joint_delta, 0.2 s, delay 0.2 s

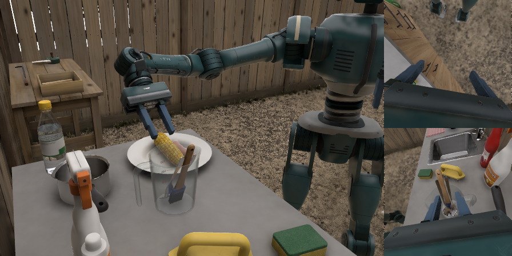R joints 68 55 -35 38 -77 87 -73, 592 -498 199, 51 61 -61, 77 -64 0, 34. L joints 108 24 -87 106 -71 96 -97, 382 45 250, 0 0 -100, 0 100 0, 110. Torso joints 467. Camera 1201 -253 502, -88 -25 -41, -28 96 1

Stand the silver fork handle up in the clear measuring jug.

R581526491455484577496500
